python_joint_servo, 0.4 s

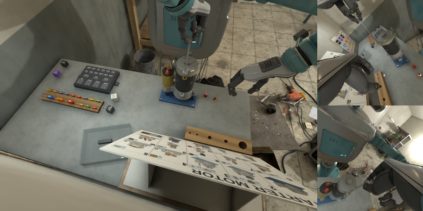R joints 115 -3 -80 47 138 -102 -76, 439 59 380, -5 3 -100, -76 64 6, 1, tips 16 35 124, 16 59 125, 7 44 65. L joints 105 60 -87 95 119 -71 -43, 495 249 262, 0 0 -100, -24 97 0, 36, tips 15 -21 124, 24 -72 125, 6 -72 125. Torso joints 290. Base. Camera 847 83 668, -49 -16 -85, -26 97 -4
right.servo_j([2.001, -0.061, -1.392, 0.814, 2.401, -1.787, -1.322])
right.gripper.move(0.001)
right.move_thumb(0.016, 0.035, 0.124)
right.move_index(0.016, 0.059, 0.125)
right.move_middle(0.007, 0.044, 0.065)
left.servo_j([1.838, 1.050, -1.521, 1.654, 2.076, -1.240, -0.759])
left.gripper.move(0.036)
left.move_thumb(0.015, -0.021, 0.124)
left.move_index(0.024, -0.072, 0.125)
left.move_middle(0.006, -0.072, 0.125)
torso.move(0.290)
base.move(0.000, 0.000, 0.000)

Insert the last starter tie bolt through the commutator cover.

right.servo_j([1.977, -0.041, -1.394, 0.860, 2.387, -1.762, -1.318])
right.gripper.move(0.000)
right.move_thumb(0.017, 0.040, 0.123)
right.move_index(0.016, 0.054, 0.124)
left.move_thumb(0.016, -0.021, 0.124)
left.move_index(0.023, -0.072, 0.125)
